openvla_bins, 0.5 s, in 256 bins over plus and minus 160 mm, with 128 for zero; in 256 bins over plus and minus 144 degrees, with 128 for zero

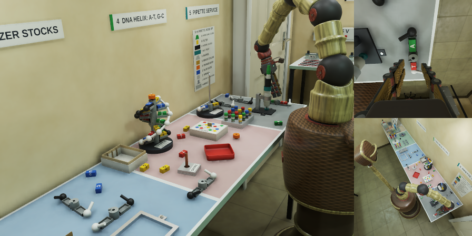R 573 -146 1803, 36 93 12, 58 -32 75, 43. Base. Camera 603, -5 -93 -35

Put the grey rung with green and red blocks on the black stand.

127 140 135 128 127 128 84 128 128 128
